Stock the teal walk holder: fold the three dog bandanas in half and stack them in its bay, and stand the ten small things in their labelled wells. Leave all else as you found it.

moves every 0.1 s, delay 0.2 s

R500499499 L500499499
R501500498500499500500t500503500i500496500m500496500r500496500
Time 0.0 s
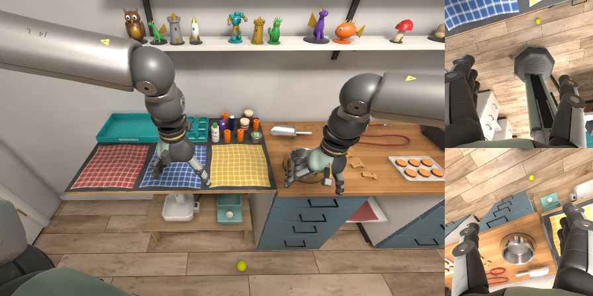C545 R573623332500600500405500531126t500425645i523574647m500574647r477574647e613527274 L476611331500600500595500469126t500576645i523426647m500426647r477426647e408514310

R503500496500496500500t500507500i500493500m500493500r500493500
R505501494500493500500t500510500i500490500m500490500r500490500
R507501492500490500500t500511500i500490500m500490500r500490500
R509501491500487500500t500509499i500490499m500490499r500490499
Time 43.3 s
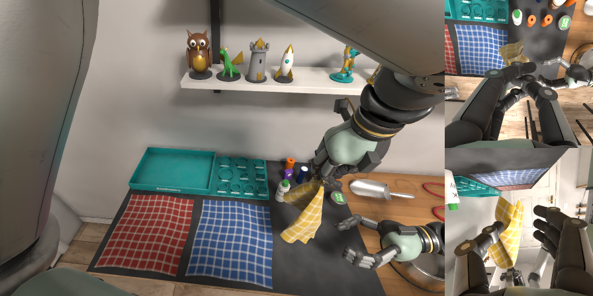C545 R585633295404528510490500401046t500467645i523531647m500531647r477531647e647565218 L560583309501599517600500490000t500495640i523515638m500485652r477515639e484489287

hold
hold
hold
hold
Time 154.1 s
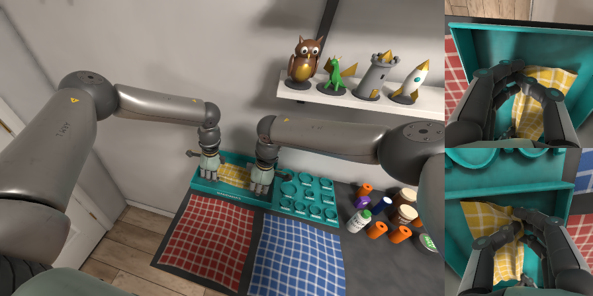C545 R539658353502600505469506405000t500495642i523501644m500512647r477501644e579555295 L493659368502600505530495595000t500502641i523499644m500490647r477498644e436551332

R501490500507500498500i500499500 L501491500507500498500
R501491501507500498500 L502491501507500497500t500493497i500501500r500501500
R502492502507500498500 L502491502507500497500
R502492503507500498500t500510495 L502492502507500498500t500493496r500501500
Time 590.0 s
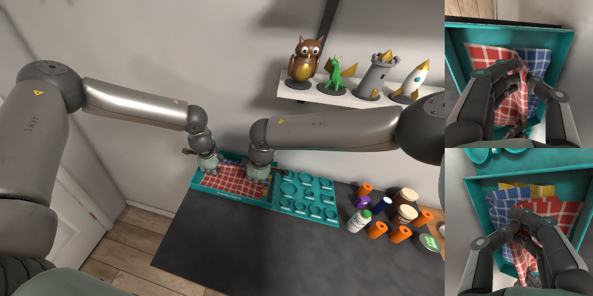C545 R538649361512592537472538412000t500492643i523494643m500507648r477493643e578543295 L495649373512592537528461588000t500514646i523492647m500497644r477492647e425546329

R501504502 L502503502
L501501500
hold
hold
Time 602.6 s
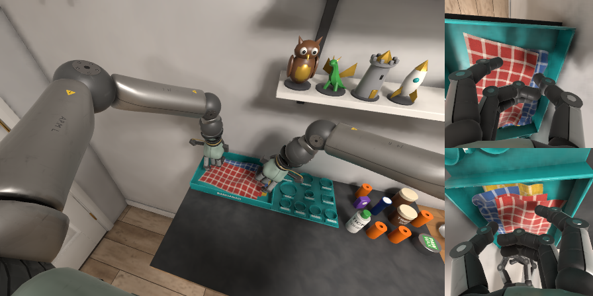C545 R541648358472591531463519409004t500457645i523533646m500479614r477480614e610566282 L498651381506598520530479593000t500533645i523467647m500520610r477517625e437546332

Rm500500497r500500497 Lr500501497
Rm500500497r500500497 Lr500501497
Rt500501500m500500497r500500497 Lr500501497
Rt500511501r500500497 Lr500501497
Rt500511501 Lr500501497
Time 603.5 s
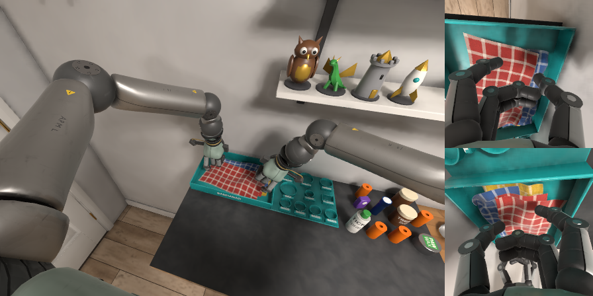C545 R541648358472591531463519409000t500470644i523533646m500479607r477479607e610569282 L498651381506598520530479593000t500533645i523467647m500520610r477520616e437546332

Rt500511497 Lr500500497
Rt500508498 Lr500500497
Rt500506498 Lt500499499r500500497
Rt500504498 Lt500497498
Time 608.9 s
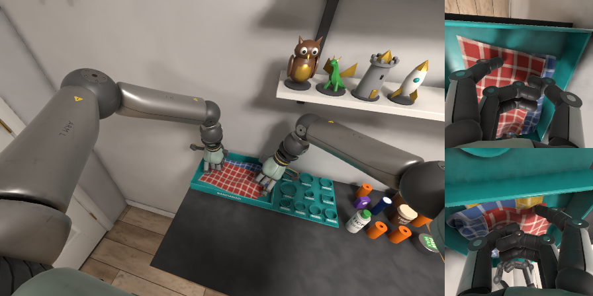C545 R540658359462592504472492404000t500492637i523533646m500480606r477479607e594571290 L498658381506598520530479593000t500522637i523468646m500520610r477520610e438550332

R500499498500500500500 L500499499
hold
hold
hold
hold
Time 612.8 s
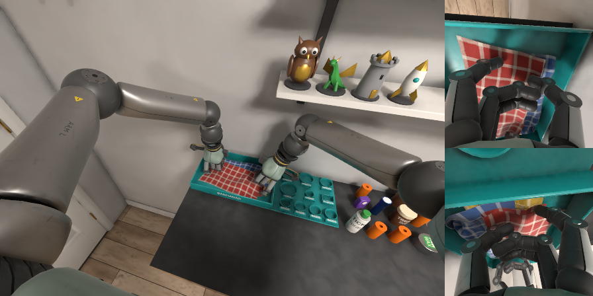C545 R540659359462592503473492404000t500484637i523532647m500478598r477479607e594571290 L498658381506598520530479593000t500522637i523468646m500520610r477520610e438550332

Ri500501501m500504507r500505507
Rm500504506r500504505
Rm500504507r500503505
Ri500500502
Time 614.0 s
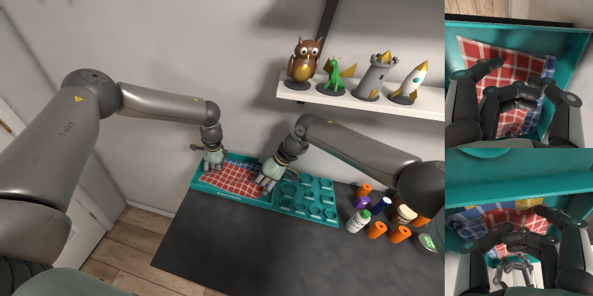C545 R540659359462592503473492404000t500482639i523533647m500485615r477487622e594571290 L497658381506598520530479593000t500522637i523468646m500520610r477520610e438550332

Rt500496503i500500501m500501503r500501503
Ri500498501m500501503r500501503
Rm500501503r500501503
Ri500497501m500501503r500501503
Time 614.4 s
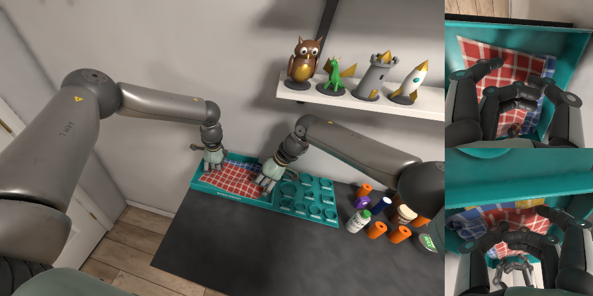C545 R540659359462592503473492404000t500475644i523535646m500486618r477488626e594571290 L497658381506598520530479593000t500522637i523468646m500520610r477520610e438550332

Ri500496501m500501503r500501503
Ri500495501m500501503r500502503
Rm500501503r500502503
Rm500501503
Ri500497499m500501503
Ri500498499m500501503
Ri500501498m500501503
Rt500492500i500503498m500501503
Rt500486501i500505499m500501503
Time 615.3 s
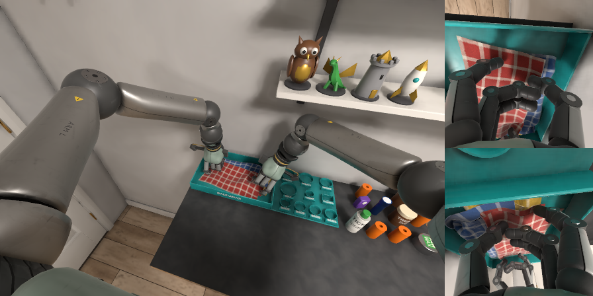C545 R540659359462592503473492404000t500474645i523531647m500488626r477491632e594571290 L497658381506598520530479593000t500522637i523468646m500520610r477520610e438550332

Rt500486501i500502501m500502503
Rt500486500m500502503
Rt500489499i500499501m500502503
hold
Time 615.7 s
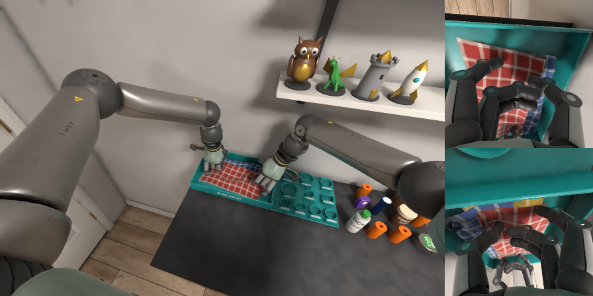C545 R540659359462592503473492404007t500465645i523534645m500490630r477491632e594571290 L497658381506598520530479593000t500522637i523468646m500520610r477520610e438550332

Ri500497501
Rt500498500i500496501
Ri500495501
hold
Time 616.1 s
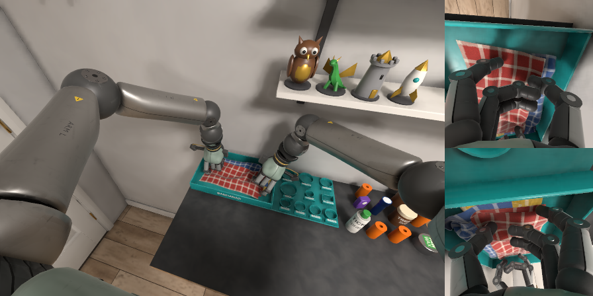C545 R540659359462592503473492404019t500455645i523534647m500492633r477491632e594571290 L497658381506598520530479593000t500522637i523468646m500520610r477520610e438550332

hold
Ri500497498
Ri500499498
Ri500502498
Ri500504499
Ri500503500
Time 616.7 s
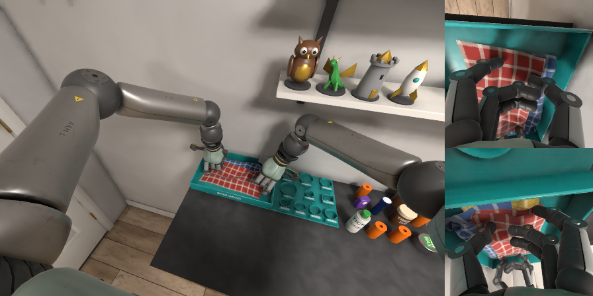C545 R540659359462592503473492404020t500454645i523530646m500492633r477491632e594571290 L497658381506598520530479593000t500522637i523468646m500520610r477520610e438550332

Ri500501501
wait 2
Ri500499501
hold
Ri500498501
R500500499501500500500i500498501
hold
R500501498501501500500
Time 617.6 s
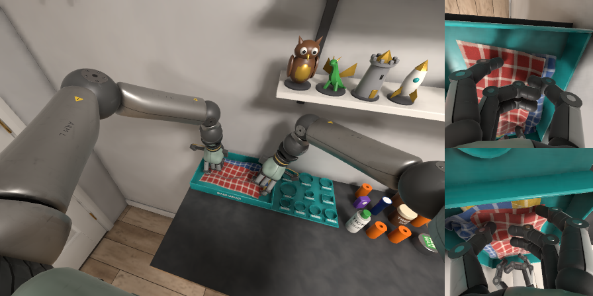C545 R540659359462592503473492404020t500454645i523533647m500492633r477491632e594571290 L497658381506598520530479593000t500522637i523468646m500520610r477520610e438550332

hold
R500501499i500498499
hold
Ri500500498
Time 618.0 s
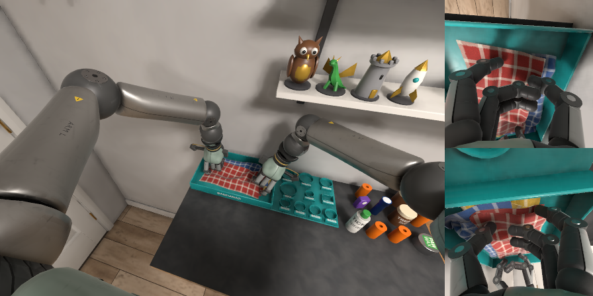C545 R540658359462592504472493404020t500454645i523532647m500492633r477491632e595571290 L497658381506598520530479593000t500522637i523468646m500520610r477520610e438550333

Rt500491500i500501499
hold
Ri500502501
Rt500493500i500501501
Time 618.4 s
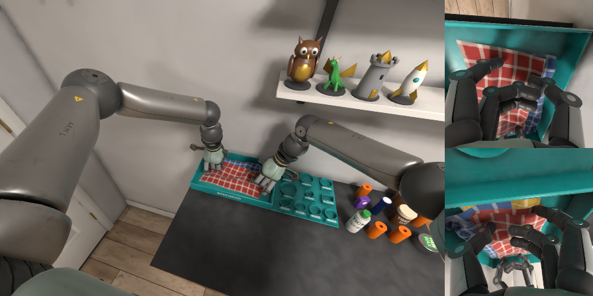C545 R540659359462592504472493404021t500453645i523532646m500492633r477491632e595571290 L497658381506598520530479593000t500522637i523468646m500520610r477520610e438550332

Rt500494500i500499501
Rt500494500i500498501
Rt500495500i500497501
Rt500495500
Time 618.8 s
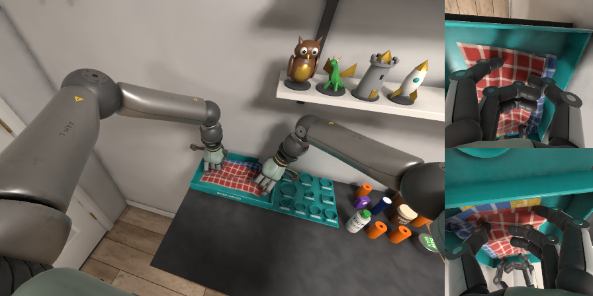C545 R540659359462592504472493404030t500444645i523533646m500492633r477491632e595571290 L498658381506598520530479593000t500522637i523468646m500520610r477520610e438550332

Rt500495500i500498501
Ri500499501
Ri500500501
Ri500501500
Ri500502500
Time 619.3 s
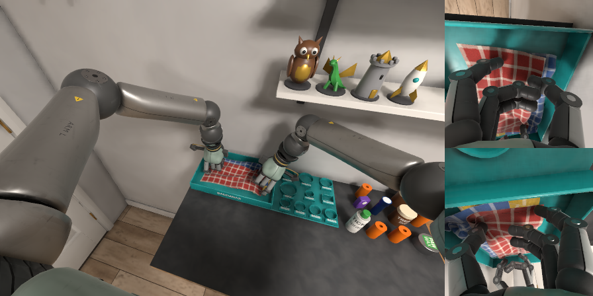C545 R540658359462592504472493404036t500438645i523532647m500492633r477491632e595571290 L497658381506598520530479593000t500522637i523468646m500520610r477520610e438550333

Ri500503499
Ri500503499
Ri500504499
hold
Ri500502501
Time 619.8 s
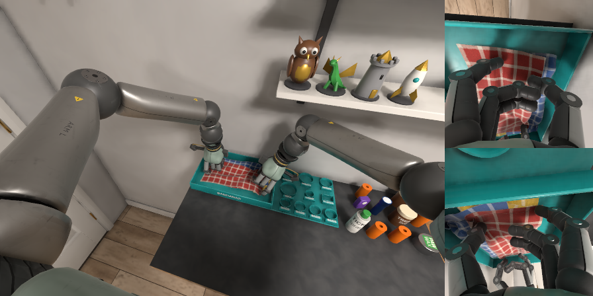C545 R540659359462592504472493404036t500438645i523533646m500492633r477491632e595571290 L497658381506598520530479593000t500522637i523468646m500520610r477520610e438550332

R500497498502500500500i500499502 L501498499
R500495498503501500500i500496502 L501496499
R501493498505502499500 L501493499
R501490497506502499500i500498500 L500490499
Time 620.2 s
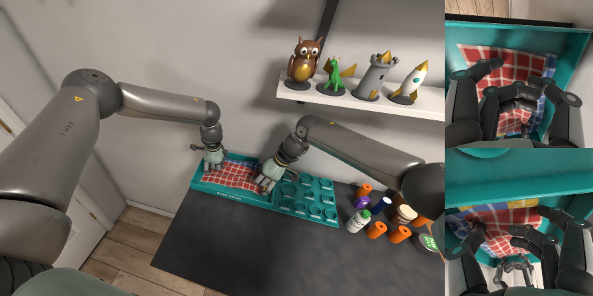C545 R540658359462592506472494404036t500438645i523535647m500492633r477491632e596571289 L498658381506598520530479593000t500522637i523468646m500520610r477520610e438550332

R501487496508503499500i500500499 L500488499
R501486496509503499500 L500487498
R501486495509504499500 L499487497
R501488496506503499500 L499490497
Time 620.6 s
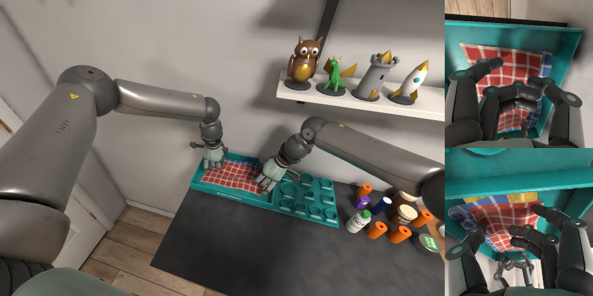C545 R540655359464592515468503405036t500437645i523532647m500492633r477491632e603571285 L498654381506598520530479593000t500522637i523468646m500520610r477520610e437548332

hold
L500498499
R500500499500500500500
hold
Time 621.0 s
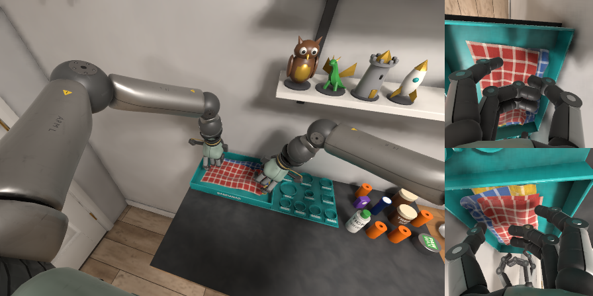C545 R540650358466591525465512407036t500437645i523532647m500492633r477491632e609570282 L497650380506598520530479593000t500522637i523468646m500520610r477520610e436546332

hold
R500496498501501500500 L500497498
R501494497503501499500 L499494498
R502492496505502499500 L499492497
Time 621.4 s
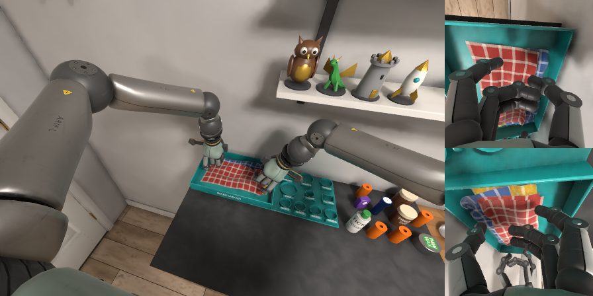C545 R540650358466591525465512407036t500437645i523532647m500492633r477491632e609570282 L497650380506598520530479593000t500522637i523468646m500520610r477520610e436546331

R501490495505503499500 L498490496
R502488494505503497500 L497489494501500500500
R502486494505502496500 L496488493503500499500
R502487494504502496500 L494489492503500499500
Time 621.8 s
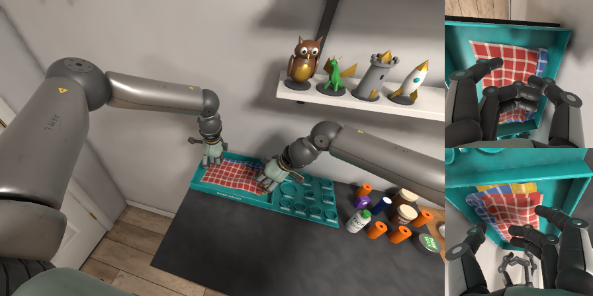C545 R541647357468590531462518409036t500437645i523532647m500492633r477491632e612570280 L497648380506598520530479593000t500522637i523468646m500520610r477520610e435544331

R502488494504502496500 L493489491502500499500
R502489493504502496500 L493489490502500499500
R503489492504502496500 L491489488502500499500
R503490491504501496500 L490490487503500499500
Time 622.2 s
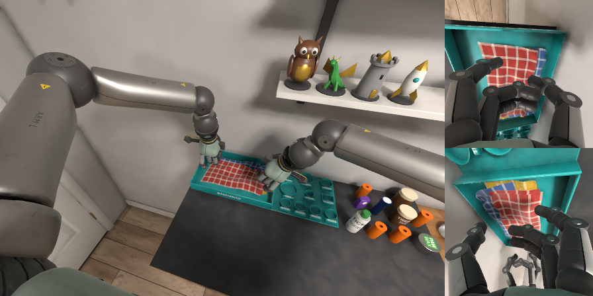C545 R542642355475589538461527412036t500437645i523532647m500492633r477491632e615567278 L495643377508597524530475592000t500522637i523468646m500520610r477520610e429542330

R503490491504501496500 L489490487
R503492492503502496500 L489492487502500500500
R502494493503502497500 L490493488502500500500
R501496494502501498500 L493495491
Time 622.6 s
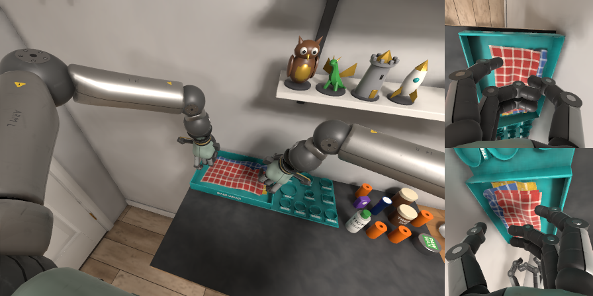C545 R543638352481588544461534415036t500437645i523532647m500492633r477491632e617565277 L490639372509596527529471591000t500522637i523468646m500520610r477520610e421540327

R502497495501501498500 L495497493501500499500
L498498496
hold
hold
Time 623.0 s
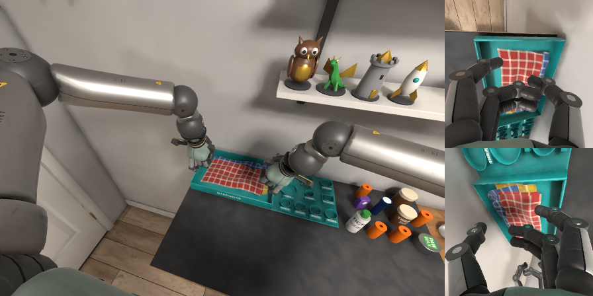C545 R544636350485587547460538417036t500437645i523532647m500492633r477491632e617563277 L487637368510595530529469590000t500522637i523468646m500520610r477520610e416539325

hold
Rt500499500i500504501m500503503r500505504
Rt500496501i500517502m500519511r500527516
Rt500493501i500543498m500543519r500569517
Rt500489500i500558487m500566514r500593500
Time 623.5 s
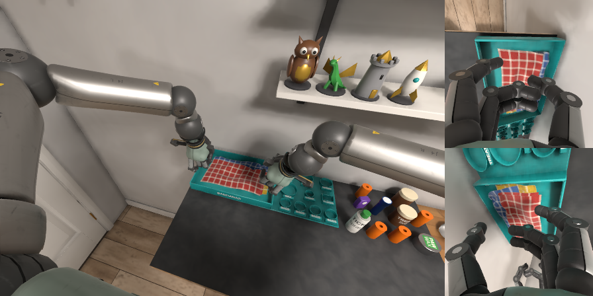C545 R544636350486587547460539417037t500437645i523533647m500492633r477492633e617563277 L487637368510595530529469590000t500522637i523468646m500520610r477520610e416539325

Ri500551481m500559505r500584483
Ri500526487m500541496
Rt500497499i500511493m500523494
Ri500505496r500507494
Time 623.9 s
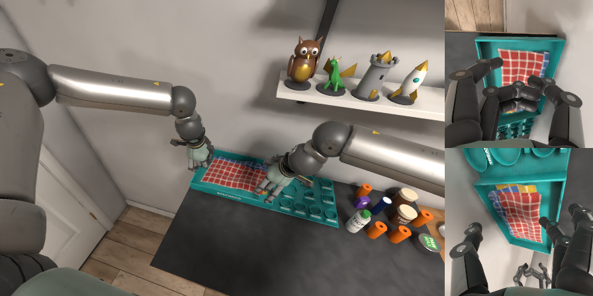C545 R544636350486587547460539417105t500427646i523588640m500551652r477579645e617563277 L487637368510595530529469590000t500522637i523468646m500520610r477520610e416539325

Rt500498499i500505496r500504496
R503498497t500502499i500504497m500498499
R508497493499502501500t500506500m500493500
R515496489497504503500t500509500i500501499m500490500
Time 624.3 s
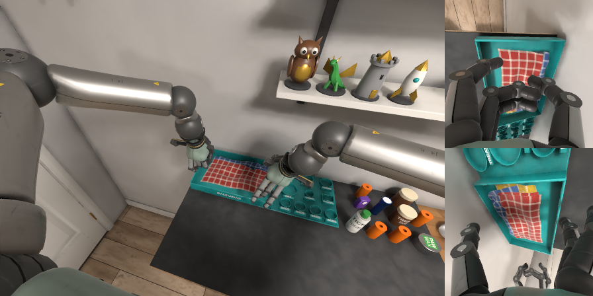C545 R544636350486587547460539417126t500425645i523600631m500573647r477599632e617563277 L487637368510595530529469590000t500522637i523468646m500520610r477520610e416539325

R521494485495505504500t500511500m500490500
R527493482493507504500t500510500m500490500
R532492479492508505500t500508500m500489500
R535492478492508505500t500507500m500489500
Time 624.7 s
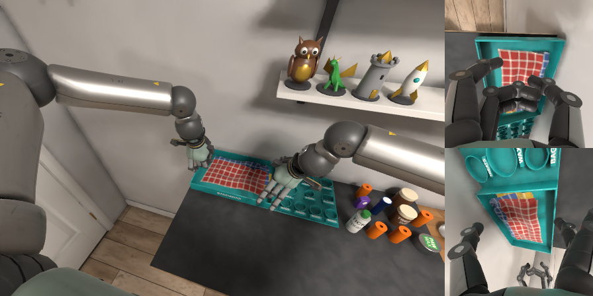C545 R550634346485588544455533417111t500434645i523601631m500563647r477599633e622563273 L487637368510595530529469590000t500522637i523468646m500520610r477520610e416539324

R536493479491509505500t500506500m500489500e520493476
R536494480491509505500t500507500m500489500
R536494481491509505500t500507500m500489500
R536496482491508505500t500508500m500489500
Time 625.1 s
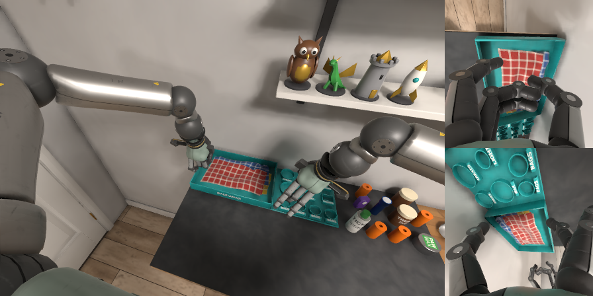C545 R565632337483592535442519421089t500443645i523598633m500550647r477599633e631560263 L487637368510595530529469590000t500522637i523468646m500520610r477520610e415539325

R537497484492508505500t500509500m500489500e513495477 Le502502501
R539498484493509504500t500509500m500495500e513489477
R540498484495510502500t500509499m500495499e513489476
R542499484498510500500t500509499
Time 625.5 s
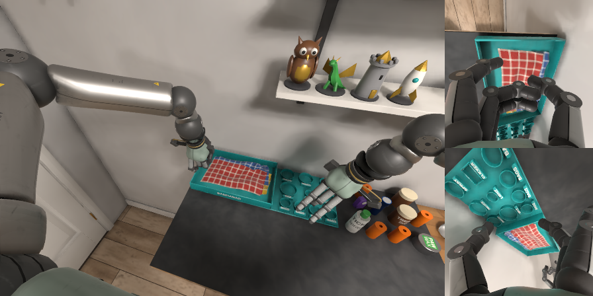C545 R581630329480595525431504428069t500450646i523598633m500537647r477599633e638559251 L487637368510595530529469590000t500522637i523468646m500520610r477520610e415539325

R544500483499509499500t500508500m500497500
R546500483499509499500t500500499m500499500
R546500483498510499500t500504500i500503497m500492499r500503497 L499499499
R542500484498510499500t500501500i500504496m500499500r500504496
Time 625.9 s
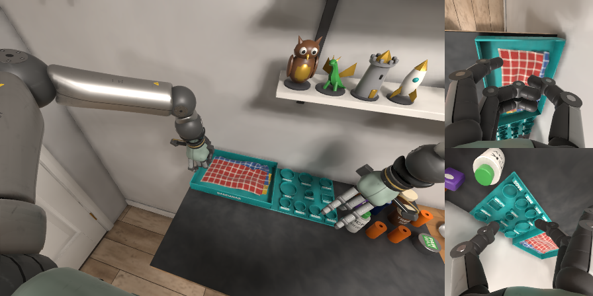C545 R600630322481595524421500438055t500460645i523598633m500533646r477599633e644556239 L487637368510595530529469590000t500522637i523468646m500520610r477520610e415539325

R538500486499510498500t500505500m500501500
R532501488499509498500t500505500
R524502491499509499500t500505500i500504497m500493499r500503497
R518509494499507499500t500501500i500505496m500501500r500504496
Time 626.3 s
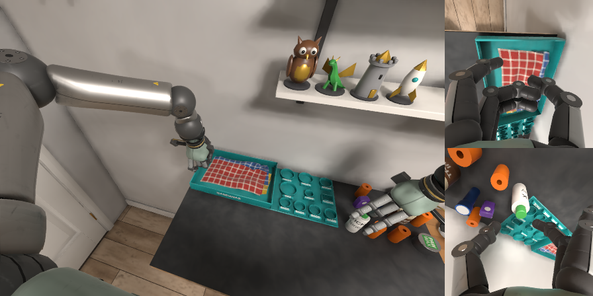C545 R619630316486596524413500451050t500462645i523598633m500530646r477598633e647556228 L486636368510595530529469590000t500522637i523468646m500520610r477520610e415539325

R512520497499505499500t500501500r500502498
R507525498499503499500r500505496
R503522499499502499500e499503505
R501514499
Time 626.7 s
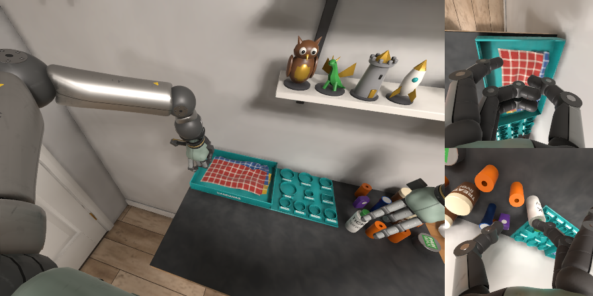C545 R628635313490597524408500461046t500465645i523601630m500530646r477597634e647558225 L486636369510595530529469590000t500522637i523468646m500520610r477520610e415539325

R499505499
Rr500502498
hold
hold
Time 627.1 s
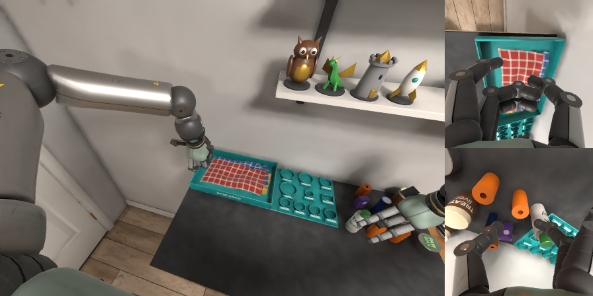C545 R629642313491597523407500462048t500466645i523601630m500532646r477601631e647559225 L486637368510595530529469590000t500522637i523468646m500520610r477520610e415539325

Rr500502498
R499499500
R498499500r500503497
hold
hold
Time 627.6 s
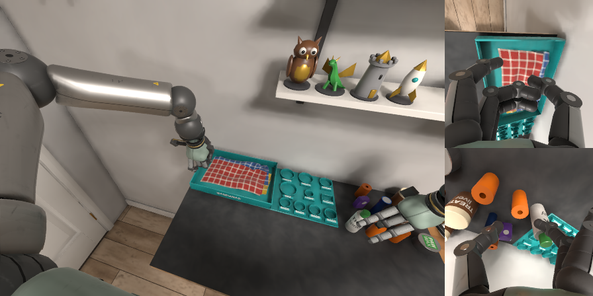C545 R629642313491597523407501462048t500466645i523602630m500532646r477601631e647559225 L486637368510595530529469590000t500522637i523468646m500520610r477520610e415539325

hold
R499501499
R499503499
R499505499
R499508498
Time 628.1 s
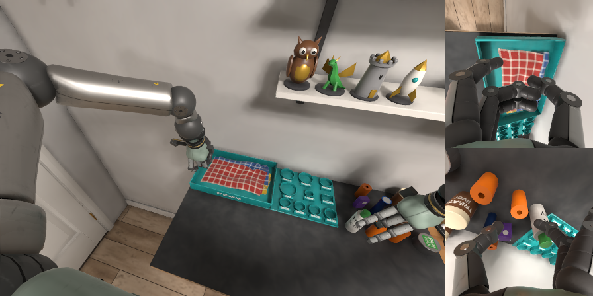C545 R629643313491597523407500462048t500466645i523602630m500532646r477601631e647559225 L486637368510595530529469590000t500522637i523468646m500520610r477520610e415539325

R499510497
R499511497
R499510498500500500500
R499509498
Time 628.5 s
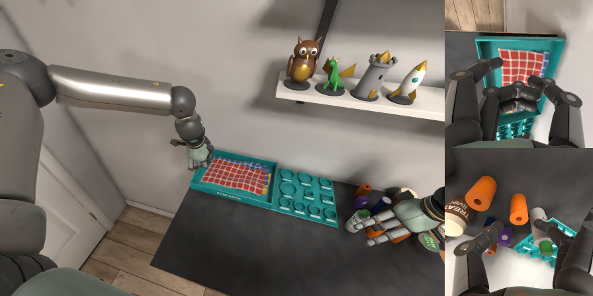C545 R628647313491597523407500462048t500466645i523602630m500532646r477601631e647561225 L486637368510595530529469590000t500522637i523468646m500520610r477520610e415539325

R499507498
R499504499
R499501499
hold
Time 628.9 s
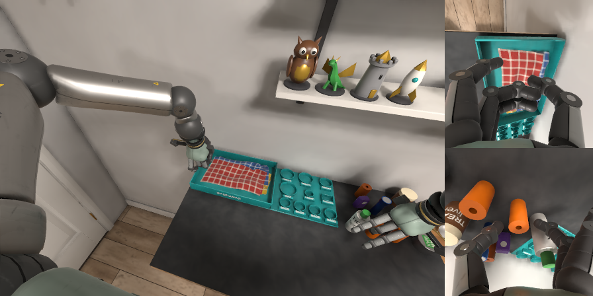C545 R628651312491597523407500462048t500466645i523602630m500532646r477601631e647562225 L486637368510595530529469590000t500522637i523468646m500520610r477520610e415539325

hold
Rt500503500m500497500r500502498
Rt500505500m500496500
Rm500496500
Rt500505500m500496500
Rt500505500m500496500
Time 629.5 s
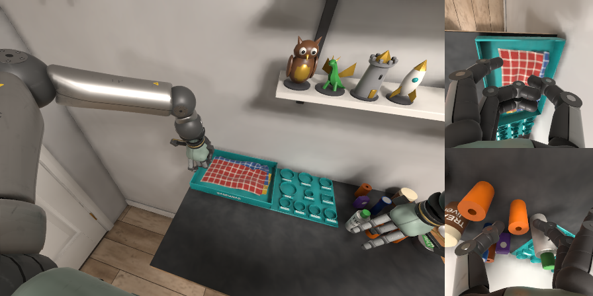C545 R628651312491597523407500462043t500468645i523602630m500529646r477600632e647562225 L486637368510595530529469590000t500522637i523468646m500520610r477520610e415539325

Rt500505500m500496501
Rt500505500m500496501
Rt500505500m500496500
Rt500505500m500494500
Rt500505500m500494500
